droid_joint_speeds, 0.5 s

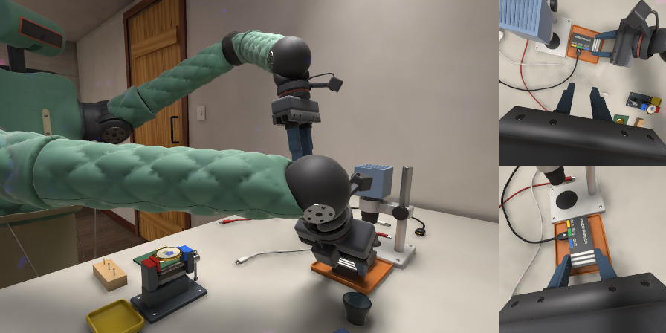R joints 85 -12 -86 33 -63 64 -58, 964 374 850, -7 65 -76, 100 8 -2, 43. L joints -40 135 33 98 114 -61 37, 840 402 1020, 22 -1 -98, 7 -100 2, 30. Torso joints 538. Camera 1168 -53 1090, -72 67 -16, 68 73 1

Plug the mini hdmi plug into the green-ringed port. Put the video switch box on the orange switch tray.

[0.00, 0.00, 0.00, -0.01, 0.00, 0.01, -0.01, 0.70, 0.00, 0.00, 0.00, 0.00, 0.00, 0.00, 0.00, 0.73, 0.000]
